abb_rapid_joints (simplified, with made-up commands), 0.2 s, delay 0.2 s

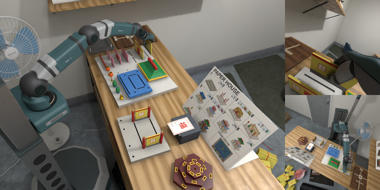R joints 1 65 47 24 32, 872 22 116, 18 32 -93, 90 -43 3, 3, tips 15 38 124, 24 55 125, 7 56 125. Torso joints 611. Base. Camera -138 -802 928, 53 45 -72, 66 -75 1
MoveAbsJ [0.6,65.5,47.0,24.0,32.0], v10, fine, tool0;
g_MoveTo 2.8;
Set_thumb [15.0,37.7,124.4];
Set_index [23.5,55.3,125.4];
Set_middle [6.6,55.7,125.4];
Set_torso [611.1];
Set_base [0.0,0.0,0.0];

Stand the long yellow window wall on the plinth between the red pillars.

MoveAbsJ [6.9,53.5,64.2,19.0,31.9], v400, fine, tool0;
g_MoveTo 0.0;
Set_thumb [15.1,39.6,123.8];
Set_index [23.3,54.1,125.0];
Set_middle [6.5,54.5,124.9];
